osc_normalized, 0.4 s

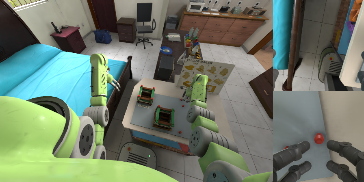R 647 -298 52, -1 0 -100, 99 -15 -1, 25, tips 18 -20 146, 18 21 147, -18 20 147, -18 -20 146. L 471 346 212, 0 0 -100, 18 -98 0, 126, tips 18 74 147, 18 -74 147, -18 -74 147, -18 74 147. Base. Camera 105 20 788, 56 16 -82, 27 -96 0

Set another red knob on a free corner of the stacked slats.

[0.006, 0.006, 0.002, 0.000, 0.000, 0.000, 0.60, 0.000, 0.000, 0.000, 0.000, 0.000, 0.000, 0.000, 0.000, 0.000, 0.000, 0.000, 0.000, -0.001, 0.002, 0.000, 0.000, 0.000, 0.000, -1.00, 0.000, 0.000, 0.000, 0.000, 0.000, 0.000, 0.000, 0.000, 0.000, 0.000, 0.000, 0.000, 0.000, 0.000, 0.000]
